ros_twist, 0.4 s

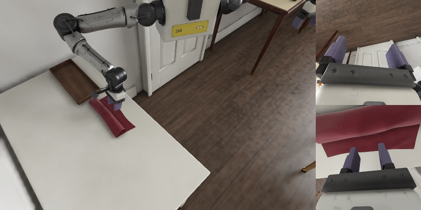R 336 -483 59, 11 -24 -97, -91 -42 0, 44. L 288 534 313, 0 0 -100, 0 -100 0, 94. Base. Camera 980 -432 860, -58 16 -80, 27 96 0

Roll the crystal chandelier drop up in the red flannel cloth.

right_twist: {linear: {x: 0.066, y: -0.143, z: -0.011}, angular: {x: 0.00, y: 0.00, z: 0.00}}
right_gripper: {position: 0.044}
left_twist: {linear: {x: 0.000, y: 0.000, z: 0.000}, angular: {x: 0.00, y: 0.00, z: 0.00}}
left_gripper: {position: 0.094}
cmd_vel: {linear: {x: 0.000, y: 0.000}, angular: {z: 0.000}}
